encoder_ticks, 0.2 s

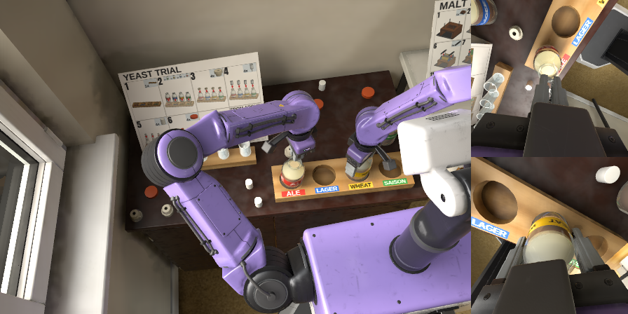R joints 134 1 29 116 -36 -35 37, 404 -83 85, 0 0 -100, 55 -84 0, 68. L joints 133 30 49 118 -42 -73 10, 416 102 201, 1 0 -100, -98 -21 -1, 7. Torso joints 747. Base. Camera -92 247 1193, 47 2 -88, -17 -98 -11
3573,2060,2378,3364,1639,1645,2468,68,3564,2388,2610,3394,1569,1223,2165,7,747,0,0,2048

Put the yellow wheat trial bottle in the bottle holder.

3574,2062,2378,3367,1639,1647,2468,58,3565,2389,2610,3396,1568,1223,2166,9,747,0,0,2048
